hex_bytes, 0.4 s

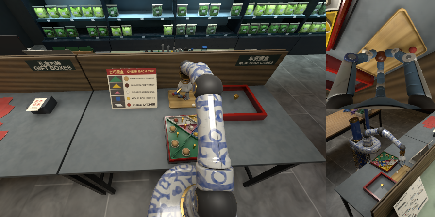R 149 659 679, 9 99 10, -30 -7 95, 23, tips 0 -19 146, 17 10 146, -17 10 146. Base. Camera 751, 0 76 65, 100 0 0

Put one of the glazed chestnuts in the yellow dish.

71A32B7D282C85D7FBF1F800800800800800800800800800800800800
